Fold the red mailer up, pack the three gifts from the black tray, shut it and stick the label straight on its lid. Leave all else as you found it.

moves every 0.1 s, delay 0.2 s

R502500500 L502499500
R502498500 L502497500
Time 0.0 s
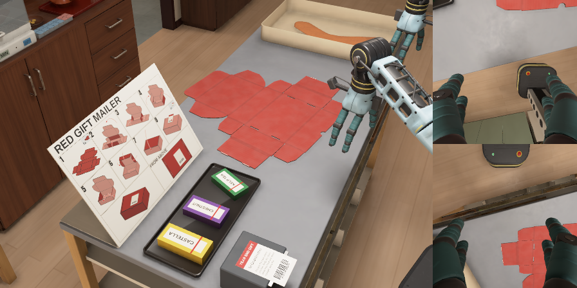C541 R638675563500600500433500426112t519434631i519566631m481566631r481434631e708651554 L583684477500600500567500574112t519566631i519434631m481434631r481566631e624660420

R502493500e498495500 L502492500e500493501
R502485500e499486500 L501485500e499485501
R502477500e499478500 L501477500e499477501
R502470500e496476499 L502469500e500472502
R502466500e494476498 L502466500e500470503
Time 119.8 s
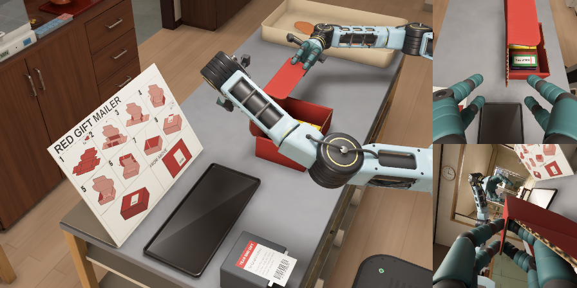C541 R556678548453499412471595514000t519495630i519507631m481501628r481488631e658679591 L515675492529579554589499454057t519537631i519463631m481463631r481537631e557657420

R502481506474500450500t500491500i500512500m500513501r500491500 Lt500486497i500519495m500519495r500481495
R504483513476500454500t499479499i500519500m500524502r500480499 Lt500497500i500502500m500502500r500498500
R509487524482500465500t499480499r500479498 Lt500491498i500514497m500514497r500486497
R515491533490500478500t500489500m500515501r500490499 Lt500506502i500492502m500492502r500508502
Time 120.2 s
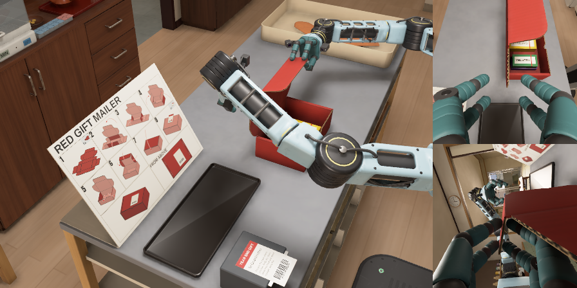C541 R556674549453500412519598489007t519488631i519511631m481505628r481482631e659674592 L515675493529579554589499454037t519527631i519473631m481473630r481527630e557657419

R515493535510499501500t500498501i500505500m500507501r500502500 Lt500505501
R513494531530496521500 Lt500506501
R509494527544492535500r500505501e494481499
R507495524550488541500m500501500e488479498
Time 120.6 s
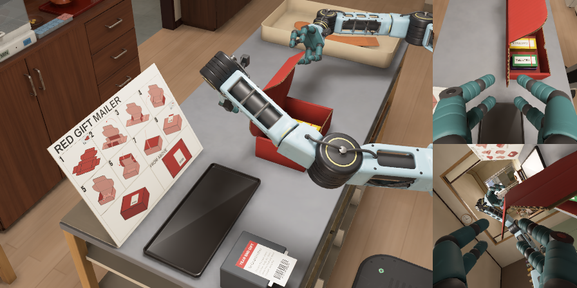C541 R559671558453502412546586478040t519471631i519527631m481526630r481466630e661670593 L515675493529579554589499454033t519526631i519476630m481476630r481524630e557657419

R505496522551481542500e481478494
R503498520550475541500r500501500e476479490
R501499518550472540500
R500501516549470540500
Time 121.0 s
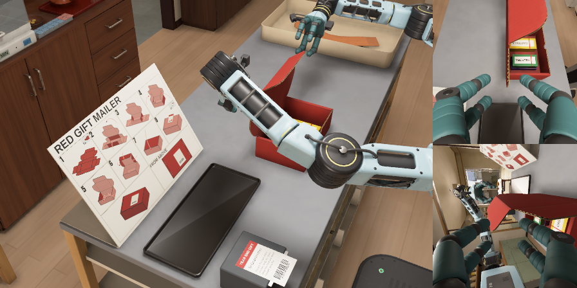C541 R562670567457528414506596528040t519472631i519528631m481528631r481471631e659664593 L515675493529579554589499454040t519528631i519472631m481472631r481528631e557657419

R498503513549467538500
R496506511548464536500
R494507508547459533500
R493509507543458529500
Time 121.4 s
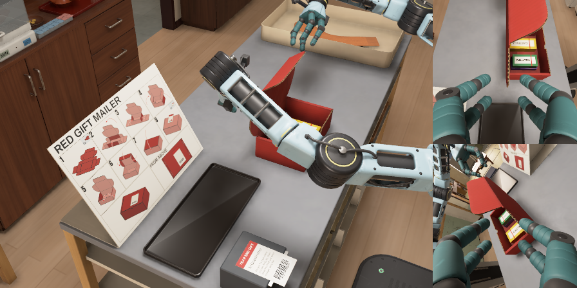C541 R562671573464555424453559565040t519472631i519528631m481528631r481472631e653659590 L515675493529579554589499454040t519528631i519472631m481472631r481528631e557658420

R495506504531468519500
R497504502518481510500
R500501500
hold
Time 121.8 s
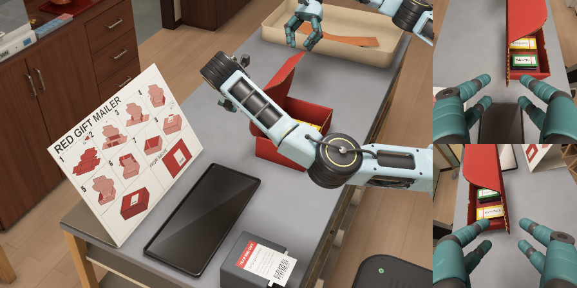C541 R560674576472577443414505550040t519472631i519528631m481528631r481472631e646654586 L515675493529579554589499454040t519528631i519472631m481472631r481528631e557658420

hold
hold
hold
hold
L502499499
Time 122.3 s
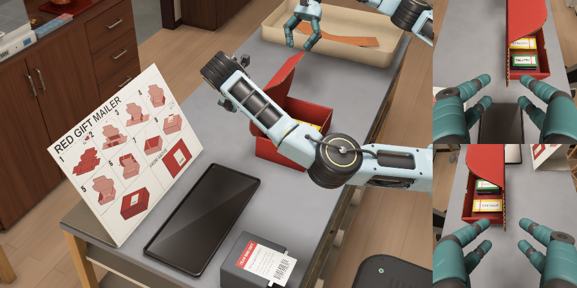C541 R559674576473579445411502546040t519472631i519528631m481528631r481472631e645654585 L515675493529579554589499454040t519528631i519472631m481472631r481528631e557658419

R501499498 L503499499
hold
hold
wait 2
R499509493t500505500i500495500m500495500r500505500 L506509506t500495500i500505500m500505500r500495500
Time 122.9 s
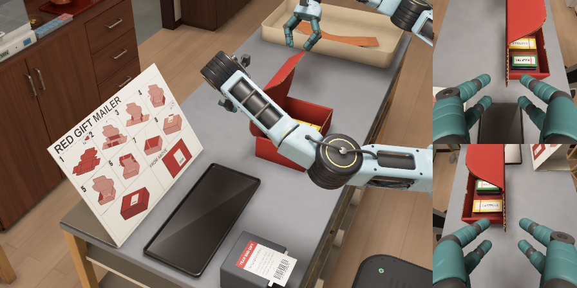C541 R559674576473579445411502546040t519472631i519528631m481528631r481472631e645654585 L515675492529579554589499454040t519528631i519472631m481472631r481528631e557658419

R496519487 L510519512
R493527481t500505500r500505500 L512526518t500495500i500505500m500505500r500495500
R492528480t500505500i500496500m500496500r500505500e498510501 L513528519t500495500i500505500m500505500r500495500
R493524482t500505500i500496500m500496500r500505500 L511524516500500499500t500495500i500505500m500505500r500495500
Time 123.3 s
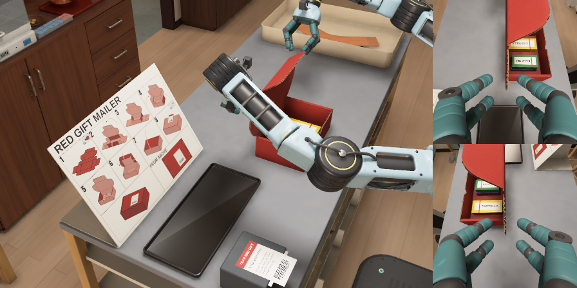C541 R558678574473579445411502546032t519476631i519524631m481524631r481475631e645655586 L517678495529579554589499454032t519524631i519476631m481476631r481524631e557659419

R495518487t500506500i500496500m500496500r500505500 L509518512t500495500i500505500m500505500r500495500
R498511491t500506500i500496500m500496500r500505500 L506511507t500495500i500505500m500505500r500495500
Rt500505500i500496500m500496500r500505500 Lt500495500i500505500m500505500r500495500
Rt500506500i500496500m500496500r500505500 Lt500495500i500505500m500505500r500495500
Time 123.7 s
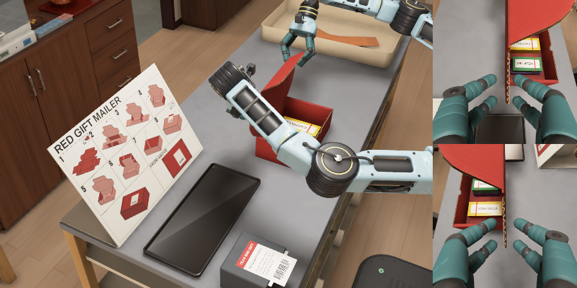C541 R556686568473579445411502546020t519483631i519519631m481519631r481482631e645658586 L520686500530579554589499454019t519517631i519482631m481482631r481518631e557663419

Rt500506500i500496500m500496500r500505500 Lt500495500i500505500m500505500r500495500
Rt500506500i500496500m500496500r500505500 Lt500495500i500505500m500505500r500495500
R502499499500502500500t500506500i500496500m500496500r500505500 L502499499500498500500t500495500i500505500m500505500r500495500
R506499497500514500500t500506500i500499501m500501501r500505500 L506499497500487501500t500495500i500505500m500505500r500495500
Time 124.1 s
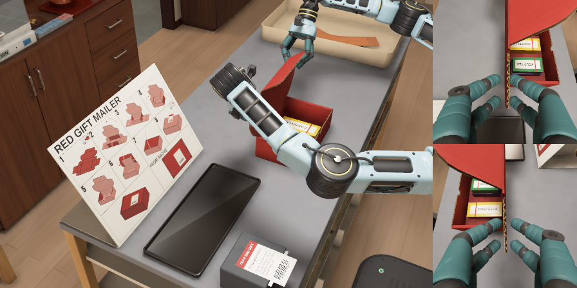C541 R556686568473579445411502546008t519490631i519515631m481515631r481487631e645658586 L520687501530579554589499454008t519511631i519488631m481488631r481513631e557664419

R511499493500528500500i500502500m500502500r500505500 L512499495499472501500t500495500i500505500m500505500r500495500e506501457
R517499486501546500500m500502500r500505500 L522499493499454502500t500501500i500505500m500503500r500495500
R522500478502559502500t500506497i500491496m500490496r500508496 L531500494501441502500t500494497i500508496m500509496r500492496
R524502470502565507500t500518489i500471485m500470484r500525484 L538503496505435505500t500481490i500525485m500528483r500476485
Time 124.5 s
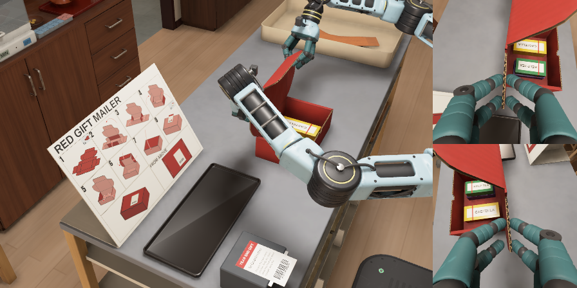C541 R557686567460580455426501567003t519495632i519515631m481517631r481493631e655658591 L522687500514580558597500477000t519508632i519492632m481490632r481507631e558664408

R524505465502566513500t500528480i500459471m500455469r500536469 L543505500510435508500t500470480i500537470m500541466r500464470
R521507462501565517500t500531476i500460468m500456465r500533469e507484499 L543507505513435510500t500468477i500540464m500544460r500462465
R516508462499564520500r500532471 L541509509516436510500r500463467
R511509465498559523500m500457466 L535510512520441511500t500470479
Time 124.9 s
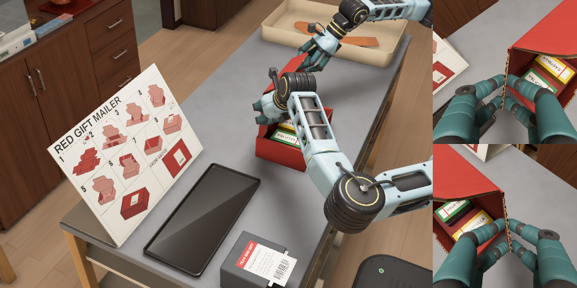C541 R563688559437578492480494598000t519496630i519509629m481513630r481501627e667655594 L531688499471577556592506539000t518507630i519495630m481491631r481504629e562662396

R508510469498552525500t500529478r500532470 L530511513522448512500
R505507477499537521500 L522508510518463511500
R503503486499521514500
L507501503
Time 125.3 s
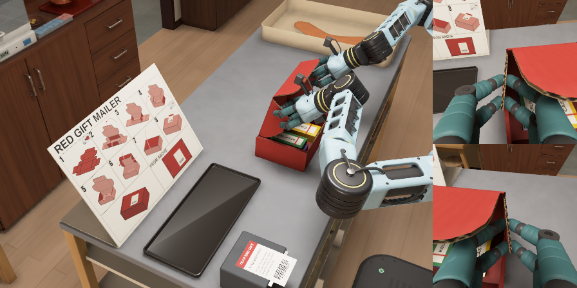C541 R567691549430560538547499588000t519497630i519509629m481512630r481500627e652651589 L542691501429560537546501589000t518506630i519494630m481492631r481504629e558663409

hold
L503499500501499501500
hold
L501500501
